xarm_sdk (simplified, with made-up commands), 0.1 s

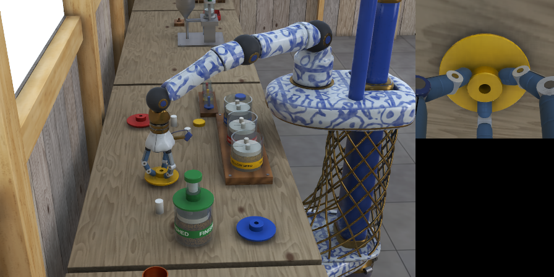R 604 349 811, 0 0 -100, 32 95 0, 34, tips 0 -25 145, 21 13 145, -21 12 145. Base. Camera 528 1893 1749, -4 -88 -47, -100 5 0
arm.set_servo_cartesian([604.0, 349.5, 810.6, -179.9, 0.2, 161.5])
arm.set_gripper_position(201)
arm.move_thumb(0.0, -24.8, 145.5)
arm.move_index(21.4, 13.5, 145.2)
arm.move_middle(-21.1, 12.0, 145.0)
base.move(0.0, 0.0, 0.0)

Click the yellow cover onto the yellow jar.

arm.set_servo_cartesian([602.4, 348.6, 831.6, -179.9, 0.2, 161.8])
arm.set_gripper_position(113)
arm.move_thumb(0.0, -4.8, 136.5)
arm.move_index(-1.6, -2.0, 131.2)
arm.move_middle(1.6, -0.9, 132.2)
base.move(0.2, -0.2, 0.0)
